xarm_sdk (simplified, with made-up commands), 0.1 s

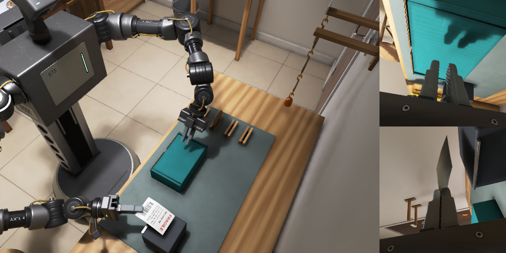R 621 -243 139, 87 50 -3, -3 0 -100, 0. L 603 87 133, -3 -52 -85, 100 0 -4, 13. Base. Camera 926 -484 1090, -29 53 -80, 86 51 3
right.set_servo_cartesian([621.4, -242.8, 139.3, -91.6, 1.0, -60.0])
right.set_gripper_position(1)
left.set_servo_cartesian([602.5, 87.1, 133.3, -177.3, 31.2, 91.4])
left.set_gripper_position(98)
base.move(0.0, 0.0, 0.0)

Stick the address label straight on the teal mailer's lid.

right.set_servo_cartesian([610.1, -200.2, 148.2, -94.1, 2.4, -60.2])
right.set_gripper_position(0)
left.set_servo_cartesian([625.5, 107.9, 146.9, -179.6, 31.7, 90.2])
left.set_gripper_position(2)
base.move(-0.1, 0.0, 0.0)
